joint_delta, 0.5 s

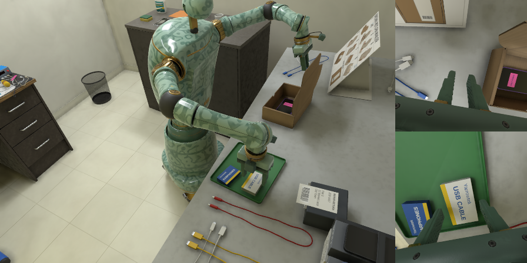R joints 126 53 -125 67 -99 94 -103, 597 -463 46, -1 1 -100, 99 -12 -1, 65. L joints 120 42 -95 95 121 -99 75, 612 213 128, 26 -4 -97, -15 -99 0, 22. Torso joints 191. Base. Camera 782 -1042 814, -42 62 -66, 87 48 -11

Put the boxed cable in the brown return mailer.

R467502509501504465517500 B500500500
